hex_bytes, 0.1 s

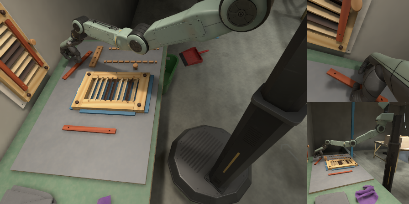R -537 686 819, -12 98 -17, -89 -3 45, 18, tips 22 30 129, 23 82 130, 8 53 90, -13 48 80. Base. Camera 746, -8 81 58, 100 10 0

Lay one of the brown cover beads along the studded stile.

7EE7FE852800800800D95800800800800800800800800800800800800800800800
